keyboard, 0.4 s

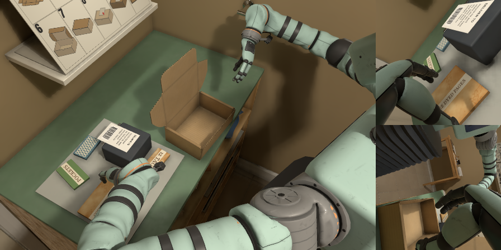R 188 697 801, -42 89 -15, -3 -18 -98, 57, tips 13 5 104, 18 74 105, 3 74 105. L -169 788 410, -2 100 0, 83 2 -56, 81, tips 13 11 103, 18 -90 104, 3 -90 105. Base. Camera 1695, 2 77 63, 100 -3 0

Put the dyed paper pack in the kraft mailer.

L> a11 f6 s8 q1
